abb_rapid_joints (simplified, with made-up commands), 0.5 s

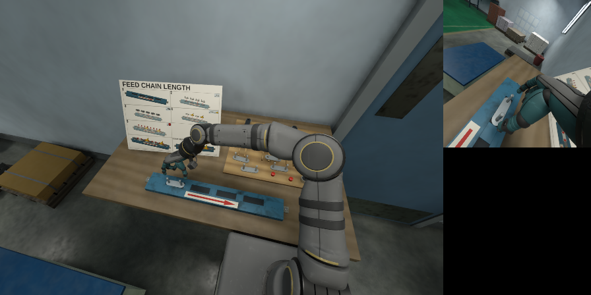R joints -1 50 64 93 -14 38 -31, 307 420 938, -26 0 -97, 0 100 0, 47, tips 13 -1 104, 12 80 105, 5 37 62. Torso joints 536. Base. Head 13 50. Camera 14 177 1504, 62 14 -77, 23 -97 0
MoveAbsJ [-0.5,50.3,63.8,93.4,-14.3,38.5,-30.6], v10, fine, tool0;
g_MoveTo 46.6;
Set_thumb [12.7,-1.0,104.5];
Set_index [12.3,79.6,105.4];
Set_middle [5.2,36.7,61.9];
Set_torso [536.5];
Set_base [0.0,0.0,0.0];
Set_head [13.1,50.3];

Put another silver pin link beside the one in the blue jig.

MoveAbsJ [17.6,53.1,69.6,92.2,-14.3,50.0,-42.3], v300, fine, tool0;
g_MoveTo 46.4;
Set_thumb [12.7,-1.5,104.5];
Set_index [12.4,79.4,105.4];
Set_base [0.1,0.1,0.0];
